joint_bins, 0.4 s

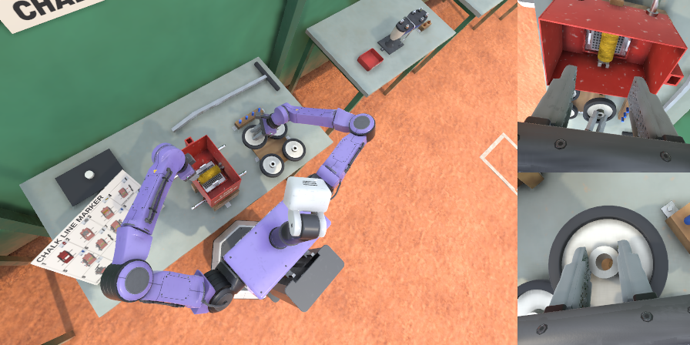R joints 167 71 -12 115 115 43 -66, 454 -341 136, 27 44 -86, 85 -53 0, 30. L joints 143 29 56 104 -15 -80 -19, 442 47 353, -2 -26 -97, 100 -8 0, 55. Torso joints 743. Base. Camera 128 197 1321, 13 -33 -93, -68 -71 15

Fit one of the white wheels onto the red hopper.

120 70 146 149 125 112 234 0 128 128 128 128 128 128 128 150 128 128 128 128
